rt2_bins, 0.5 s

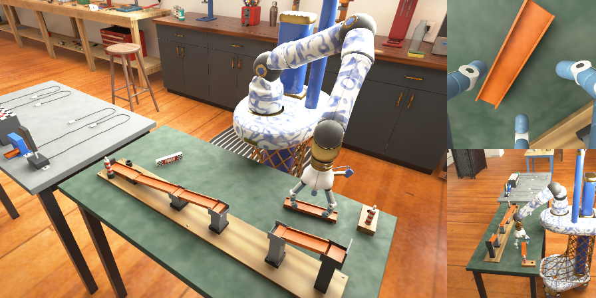R 353 336 863, 0 0 -100, 98 19 0, 85, tips 0 -50 146, 44 26 146, -43 26 146. Base. Camera 1011 475 1495, -67 -48 -57, -58 81 0

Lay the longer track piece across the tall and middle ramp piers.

0 123 127 121 128 126 128 118 128 132 128 125 126 128 131 126 128 128 128 128
